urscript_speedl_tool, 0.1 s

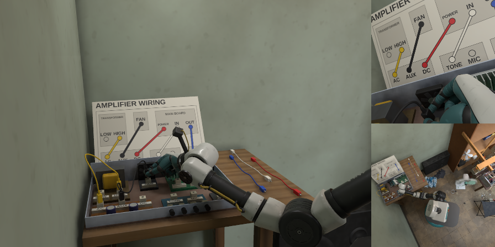R -129 382 963, -86 50 2, 2 -1 100, 1, tips 15 36 123, 16 58 124, 7 45 63, -11 43 56, -22 42 51. Base. Camera 440, -1 22 98, 100 2 0

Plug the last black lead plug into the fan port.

speedl(in_tool([0.000, 0.000, 0.000, 0.00, 0.00, 0.00]), a=5)
rq_move(255)
set_thumb([0.000, 0.000, 0.000])
set_index([0.000, 0.000, 0.000])
set_middle([0.000, 0.000, 0.000])
set_ring([0.000, 0.000, 0.000])
set_little([0.000, 0.000, 0.000])
set_base([0.000, 0.000, 0.00])
